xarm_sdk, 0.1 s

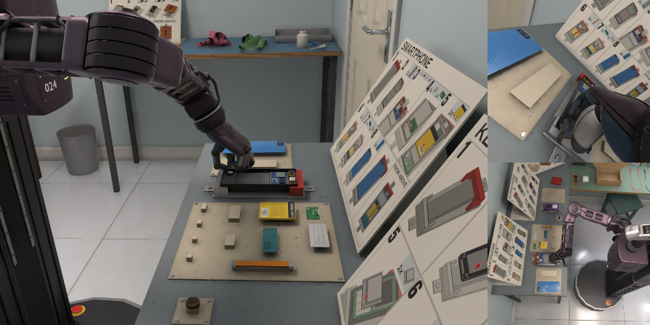R 465 3 825, -15 -1 -99, 99 5 -15, 6, tips 15 25 90, 15 51 91, 5 36 61, -8 34 54, -18 33 49. Base. Camera 610 -838 1234, -13 90 -41, 99 12 -4
arm.set_servo_cartesian([464.7, 2.8, 824.8, -171.6, 0.0, 92.9])
arm.set_gripper_position(63)
arm.move_thumb(14.8, 25.3, 90.3)
arm.move_index(15.0, 51.5, 91.0)
arm.move_middle(4.9, 36.3, 60.9)
arm.move_ring(-8.1, 33.6, 54.1)
arm.move_little(-17.7, 32.9, 48.8)
base.move(0.0, 0.0, 0.0)

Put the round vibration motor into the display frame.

arm.set_servo_cartesian([464.8, 2.8, 836.9, -171.6, 0.0, 92.9])
arm.set_gripper_position(3)
arm.move_thumb(14.8, 30.8, 87.6)
arm.move_index(16.1, 45.2, 88.5)
arm.move_middle(5.0, 36.3, 58.0)
arm.move_ring(-8.1, 33.6, 51.3)
arm.move_little(-17.9, 33.0, 47.2)
base.move(0.0, 0.2, 0.0)
